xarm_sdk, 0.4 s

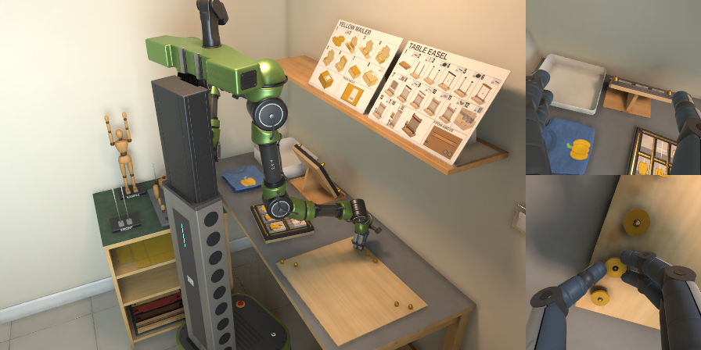R 471 -368 28, 0 -1 -100, -97 -23 0, 14, tips 0 -16 145, 12 15 146, -12 15 146. L 475 323 516, 81 -18 -55, -14 -98 11, 126, tips 0 75 145, 12 -74 147, -12 -74 147. Base. Camera -790 -1274 1268, 54 67 -50, 77 -64 -3
right.set_servo_cartesian([470.8, -367.6, 28.2, 179.9, -0.5, -76.9])
right.set_gripper_position(92)
right.move_thumb(0.0, -15.8, 145.2)
right.move_index(11.5, 15.1, 146.5)
right.move_middle(-11.5, 14.9, 146.4)
left.set_servo_cartesian([474.6, 323.1, 516.2, 168.8, -55.9, 1.0])
left.set_gripper_position(850)
left.move_thumb(0.0, 75.2, 145.4)
left.move_index(11.5, -74.1, 146.5)
left.move_middle(-11.5, -74.1, 146.5)
base.move(0.0, 0.0, 0.0)

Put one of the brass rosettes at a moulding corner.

right.set_servo_cartesian([459.6, -330.4, 62.1, 179.6, -0.1, -71.8])
right.set_gripper_position(0)
right.move_thumb(0.0, -9.4, 143.0)
right.move_index(11.5, 9.3, 144.6)
right.move_middle(-11.5, 10.6, 144.9)
left.set_servo_cartesian([474.4, 323.1, 516.2, 168.8, -55.9, 0.9])
base.move(0.1, 0.0, 0.0)
